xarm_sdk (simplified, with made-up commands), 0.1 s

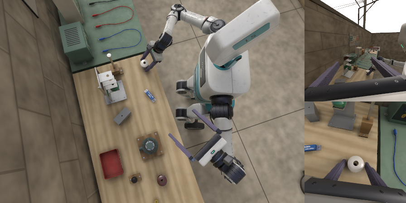R 473 -103 27, 47 21 -86, 42 -91 0, 77. L 275 333 400, 73 -68 -8, -66 -73 16, 128. Base. Camera 402 429 1114, 0 -25 -97, -100 -6 1
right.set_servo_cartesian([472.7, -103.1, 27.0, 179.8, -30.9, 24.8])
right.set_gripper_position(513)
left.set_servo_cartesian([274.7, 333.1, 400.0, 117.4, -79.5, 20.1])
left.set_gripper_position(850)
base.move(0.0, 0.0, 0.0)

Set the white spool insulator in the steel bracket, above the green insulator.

right.set_servo_cartesian([476.6, -101.9, 21.0, 179.7, -31.1, 24.8])
right.set_gripper_position(450)
